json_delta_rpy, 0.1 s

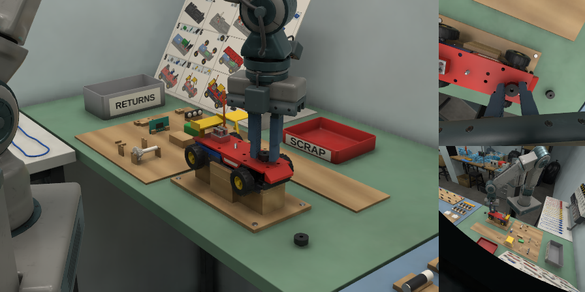R 106 -426 99, 0 1 -100, -56 -83 0, 21. Base. Camera -752 -260 476, 92 -10 -39, -11 -99 -1

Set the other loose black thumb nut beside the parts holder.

{"arm": {"position": {"x": -0.3, "y": -0.3, "z": 0.0}, "rotation": {"roll": 0.0, "pitch": 0.1, "yaw": 12.7}, "grip": 0.00}}
